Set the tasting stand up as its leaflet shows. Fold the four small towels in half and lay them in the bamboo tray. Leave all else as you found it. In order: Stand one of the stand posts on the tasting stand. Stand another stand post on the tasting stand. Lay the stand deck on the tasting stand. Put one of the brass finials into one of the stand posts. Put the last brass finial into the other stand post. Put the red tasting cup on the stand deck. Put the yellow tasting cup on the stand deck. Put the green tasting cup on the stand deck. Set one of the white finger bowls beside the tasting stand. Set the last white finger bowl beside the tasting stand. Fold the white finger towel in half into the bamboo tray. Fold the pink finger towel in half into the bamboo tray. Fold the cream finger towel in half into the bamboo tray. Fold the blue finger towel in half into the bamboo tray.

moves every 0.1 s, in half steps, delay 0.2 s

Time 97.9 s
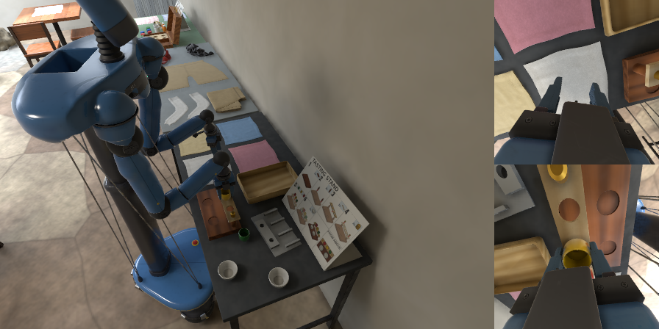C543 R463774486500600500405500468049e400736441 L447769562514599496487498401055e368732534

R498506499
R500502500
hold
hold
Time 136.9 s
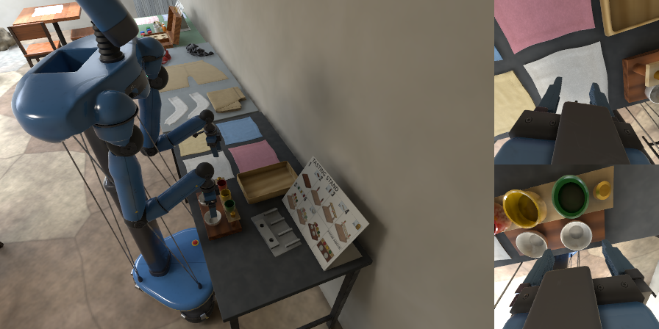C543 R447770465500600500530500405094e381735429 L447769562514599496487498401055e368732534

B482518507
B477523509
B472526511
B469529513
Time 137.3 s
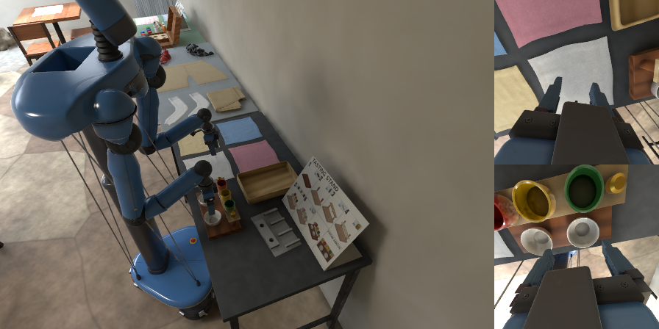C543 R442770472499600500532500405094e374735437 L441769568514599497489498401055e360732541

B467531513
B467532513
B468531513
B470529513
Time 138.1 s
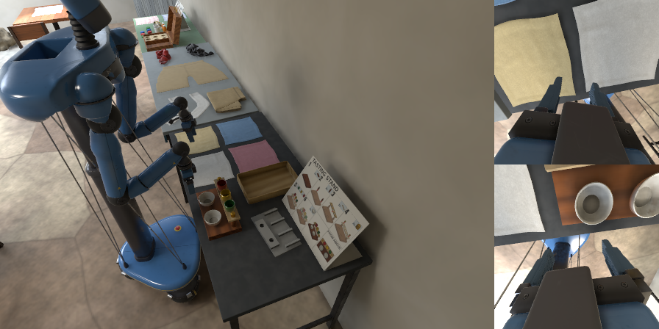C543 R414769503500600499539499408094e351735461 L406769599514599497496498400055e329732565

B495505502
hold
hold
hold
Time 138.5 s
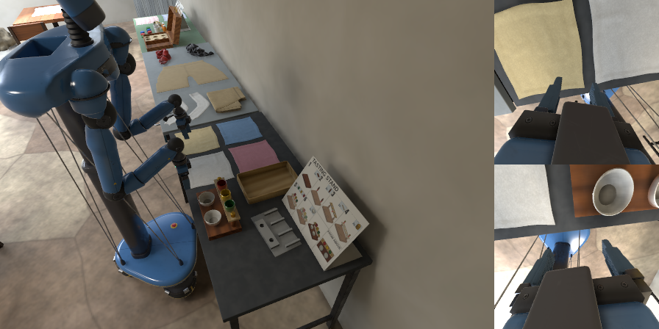C543 R410769507500600499540499408094e348735464 L400769603514599497497498400055e325732567

hold
hold
hold
hold
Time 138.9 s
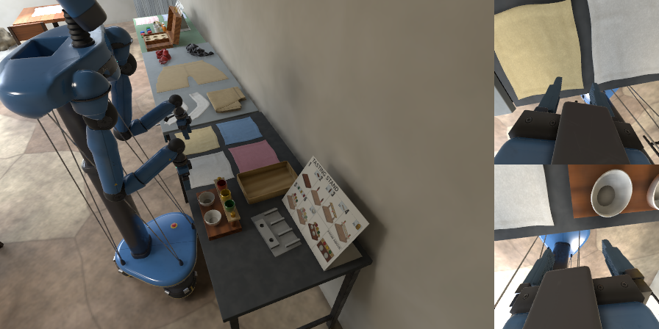C543 R411770507500600500540500408094e348735464 L401769603514599498497498400055e325732567

hold
hold
R500508500e500508500 L500508500e500508500
R500522500e500522500 L500522500e500524500
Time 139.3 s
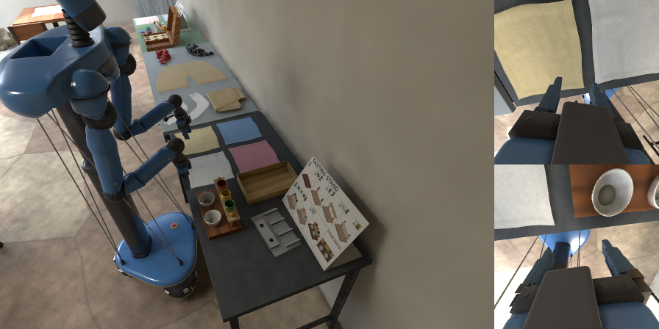C543 R411770507500600499540500408094e348735464 L401769603514599498497498400055e325732567

R498534499e500536500 L498536499e500536500
R500540500e500542500 L500540500e500542500
R500534500e502538501 L500534500e502538501
R500520500e502522501 L500518500e502522501
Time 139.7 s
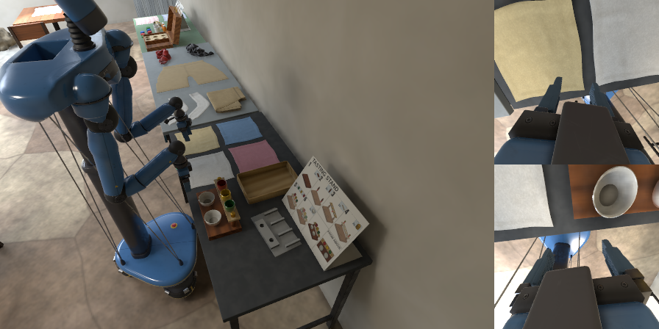C543 R411776507500600499540500408094e348742464 L401775603514599498497498400055e325739567

hold
hold
hold
R500500500
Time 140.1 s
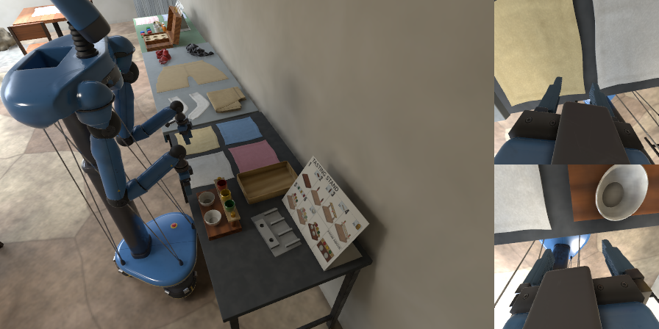C543 R411779507500600499540500408094e348745464 L401779603514599498497498400055e325742567

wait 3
L500500500
hold
hold
R502500505500494500500 L503500497500504500500
R507502511500488500495 L507502494502510501500
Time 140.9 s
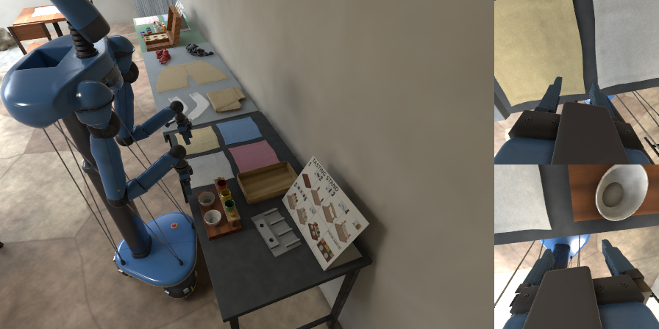C543 R411779507500600499540500408094e348745464 L401779603514599498497498400055e325742567

R515504518500480500500 L512504491501518503500
R519504524500472500491 L515506488501524503500
R520504527500468500500 L518506485501526503500
R523504530500466500487 L520506486504526501500
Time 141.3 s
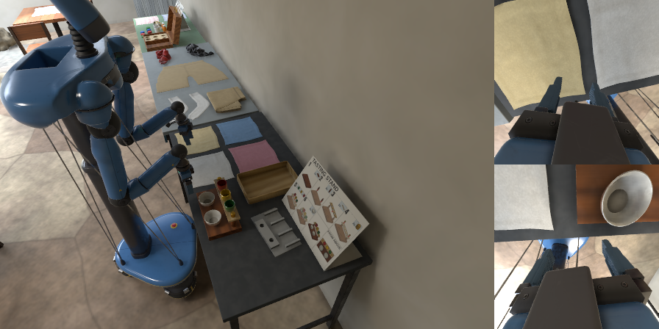C543 R413780510500600499551500414094e352746466 L402779601513599497487499401055e326743569

R523506530500466500500 L518506485504528501500
R521506529500466500496 L517506483501528503497
R521504529502466501500 L519504483501528503500
R521504529502466501496 L518506485501528503500
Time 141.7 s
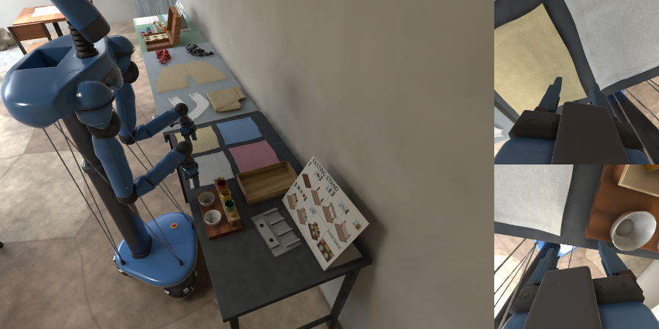C543 R418781517500600499572499430077e358746471 L407781598510599497466501406055e329744573

R521506529500466500500 L518506485501528503500
R521506529501464498496 L519506483503528503500
R521506529501464498500 L519506483503528503500
R521504529500466500496 L518504485502528501500
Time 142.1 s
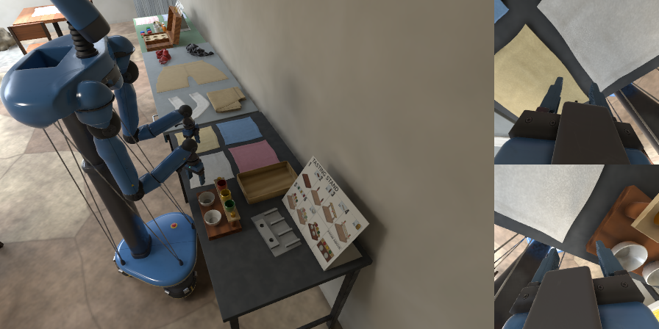C543 R423783523500600499588500452069e364746475 L411782594507600496447501415052e333745576

R521504529500466500500 L518506485502528501500
R521506529502466501496 L518506485501528503500
R523506530502466501500 L518506485501528503500
R523504530500466500496 L518506485503528503500
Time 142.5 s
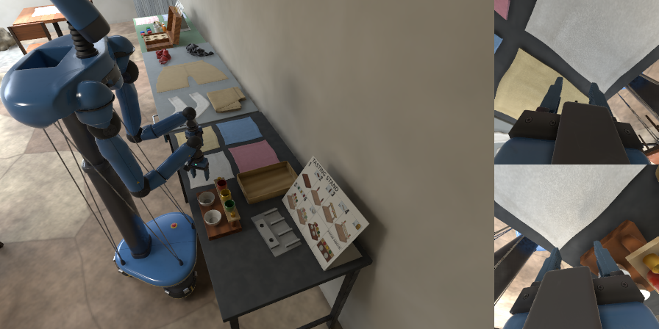C543 R427784530500600499597500478061e370746480 L415784591505600497429502429052e337746578

R521504529500466500500 L518504485503528503500
R522504527500466500496 L519506483501528503497
R522504527501466498500 L519506483502528501497
R519506528501468498497 L518506485502528501500
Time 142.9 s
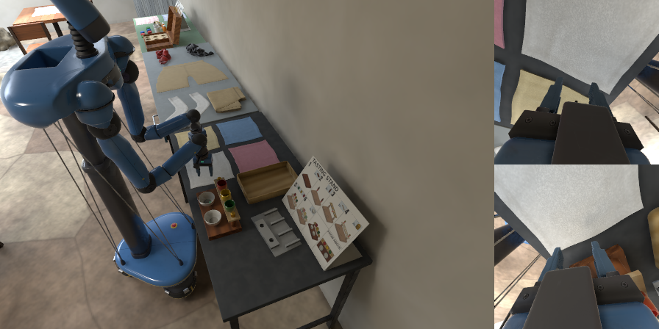C543 R432785536499600500600501504053e375745486 L419785588502600498415501447052e342746580

R518510526500472500500 L515510488501524503500
R514516520502476501500 L512516491501518503500
R509524512502486501500 L508526495502512501500
R505532504500494500500 L503530497
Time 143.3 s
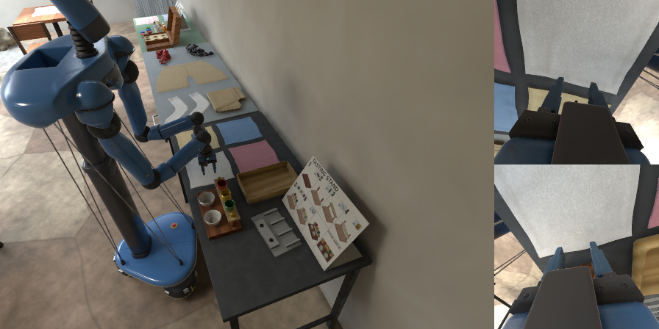C543 R437787542500600500596500528050e379743490 L423787585500600500407500464049e345746580

R502530501 L499530497
R498524499 L498524499
R498514499 L500514500
R500506500 L500506500
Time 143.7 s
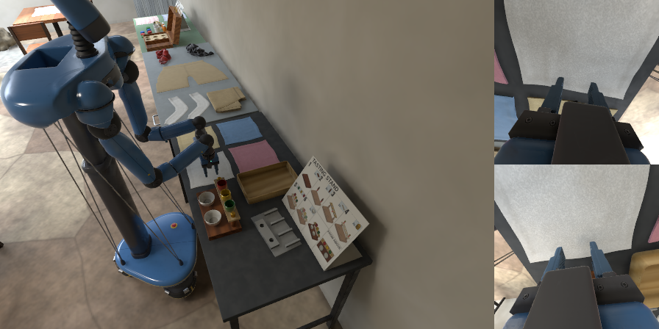C543 R438794543499600500595501532050e379743490 L424794584500600500405500468049e345746580

L500502500
R500500500
hold
hold
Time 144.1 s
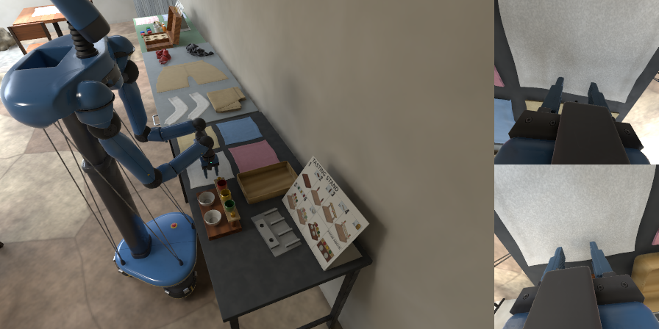C543 R438795543500600500595500532050e379743490 L424795584500600500405500468049e345746580

R500504500 L498504499
R499510502 L497508501
R497516501500498500500 L496514501500498500500
R497520501 L494520500
R497518501500498500500 L496520501500498500500
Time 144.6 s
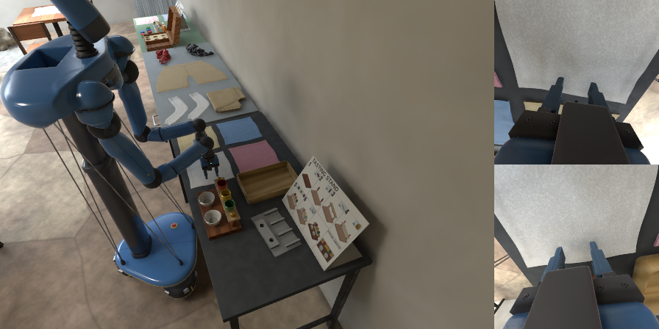C543 R438798544500600500594500533050e379743490 L423797584500600500406500467049e344746580

R497514501 L498516499
R498512499 L498512499
R500510500 L498508499
L498510499
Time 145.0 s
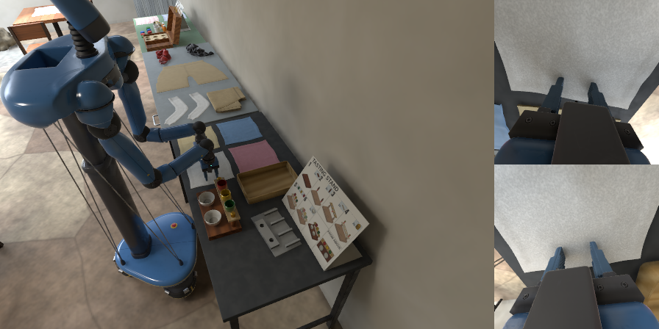C543 R437801544500600500594500534050e379743489 L423801584500600500406500466049e343746580

R500510500
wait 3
R501508498500500500495 L498508499499500502496
R501504498500500500490 L498506499499500502490
L498506499500500500490
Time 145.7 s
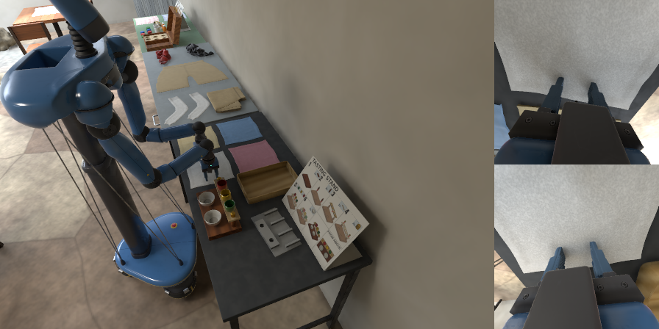C543 R437801544500600500594500534050e379743489 L423801584500600500406500466049e343746580

L498506499500500500490
hold
hold
R500506500
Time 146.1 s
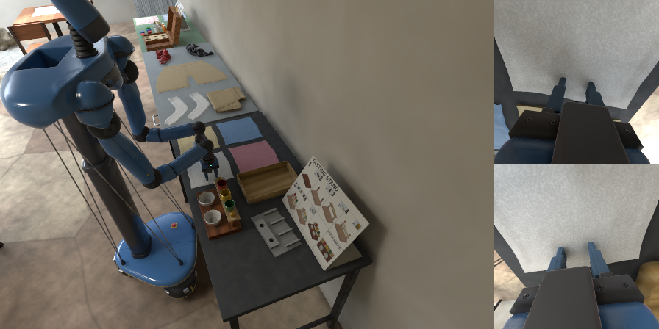C543 R437801544500600500594500534041e379743489 L422801584500600500406500466040e343746580

R500506500500500500495 L502506501500500500496
hold
hold
hold
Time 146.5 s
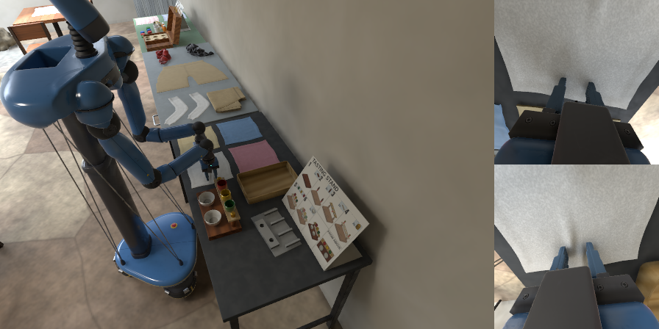C543 R437801544500600500594500534037e379743489 L422801584500600501406500466038e343746580

R501506498499500502494 L500506500497500501493
hold
L502506501500500500500
R501506498500500500495 L500506500502500501495
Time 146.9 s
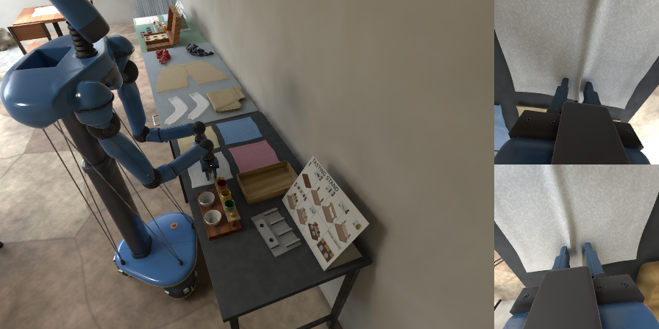C543 R437801544500600500594500534032e379743489 L422801584500600499406500466032e343746580

hold
L500506500500500500500
R500506500500500500494 L500506500500500500494
hold
